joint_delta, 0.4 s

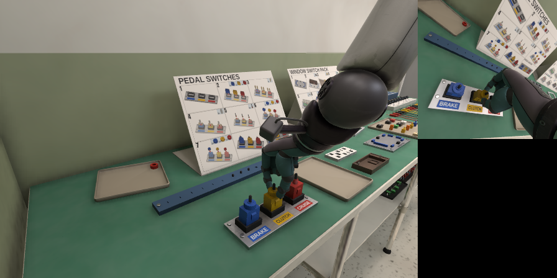R joints 68 48 32 134 23 -38 -39, 363 -215 65, 0 0 -100, 79 -62 0, 7, tips 12 31 124, 16 62 125, 7 45 63, -11 43 56, -22 42 51. Torso joints 765. Base. Camera 265 191 330, 50 -78 -36, -84 -54 0

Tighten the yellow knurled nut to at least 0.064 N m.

R499502500499504497499501t501498500i500502500r500500500l500500500 B500500500
